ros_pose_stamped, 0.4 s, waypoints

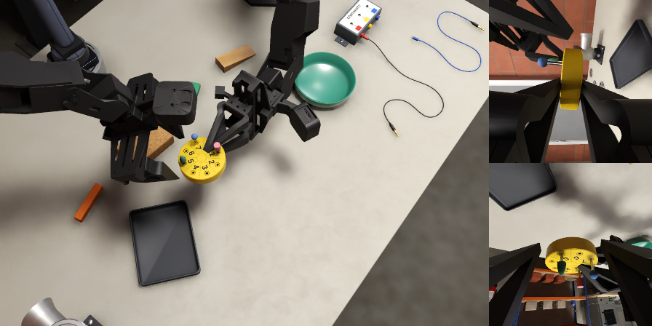R 321 -20 152, 38 37 -85, -67 75 2, 66. L 348 28 140, 17 -98 -3, 4 4 -100, 17. Camera 600 -196 807, -28 33 -90, 70 71 4
right_pose: {position: {x: 0.3213, y: -0.0204, z: 0.1517}, orientation: {x: -0.340, y: 0.899, z: 0.108, w: 0.253}}
right_gripper: {position: 0.0659}
left_pose: {position: {x: 0.3476, y: 0.0277, z: 0.1404}, orientation: {x: -0.046, y: 0.717, z: -0.691, w: 0.075}}
left_gripper: {position: 0.0174}

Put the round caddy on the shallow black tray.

right_pose: {position: {x: 0.3285, y: -0.0134, z: 0.1490}, orientation: {x: -0.340, y: 0.899, z: 0.108, w: 0.253}}
left_pose: {position: {x: 0.3470, y: 0.0274, z: 0.1401}, orientation: {x: -0.053, y: 0.715, z: -0.693, w: 0.076}}
left_gripper: {position: 0.0138}
